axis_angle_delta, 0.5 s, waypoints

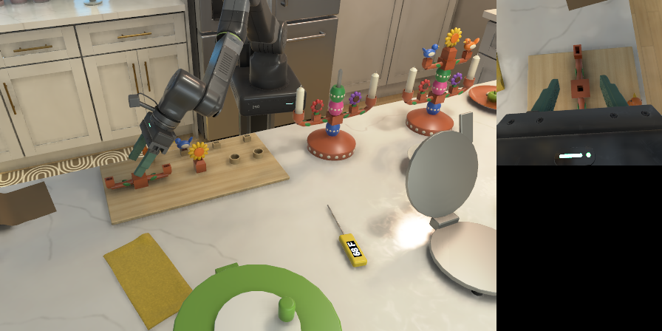R 671 -474 990, 12 -60 -79, -98 -20 0, 64. Base. Camera 1571 -359 1613, -79 15 -59, 18 98 0

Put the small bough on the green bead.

position: 0.0 0.0 -4.5; gripper: 5.2
base: 0.0 0.0 0.0
